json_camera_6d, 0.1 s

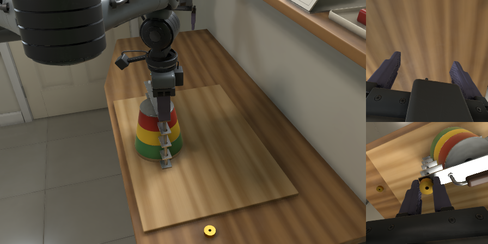R -46 -25 817, 0 79 61, -12 -61 79, 24. L -9 -411 1443, 0 79 61, 99 7 -8, 94. Base. Camera 673, 0 -79 -61
{"right": {"position": [-0.046, -0.025, 0.817], "rotation": [-0.993, 0.070, -0.092, -0.116, -0.606, 0.787], "gripper": 0.024}, "left": {"position": [-0.009, -0.411, 1.443], "rotation": [0.107, -0.608, 0.787, 0.994, 0.067, -0.083], "gripper": 0.094}, "base": [0.000, 0.000, 0.000]}

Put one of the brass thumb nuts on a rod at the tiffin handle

{"right": {"position": [-0.046, -0.025, 0.819], "rotation": [-0.997, 0.047, -0.062, -0.078, -0.608, 0.790], "gripper": 0.039}, "left": {"position": [-0.009, -0.411, 1.443], "rotation": [0.107, -0.608, 0.787, 0.994, 0.067, -0.083], "gripper": 0.094}, "base": [0.000, 0.000, 0.000]}
